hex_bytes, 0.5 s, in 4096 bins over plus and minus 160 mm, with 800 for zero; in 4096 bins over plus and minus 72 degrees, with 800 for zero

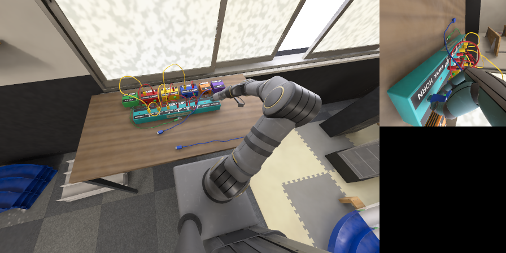R 147 557 546, -11 78 62, -98 3 -21, 4, tips 14 27 104, 14 51 105, 6 38 53. Base. Camera 625, 0 85 53, 100 0 0

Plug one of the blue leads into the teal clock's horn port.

81780881A800800800FFF800800800800800800800800800800800800
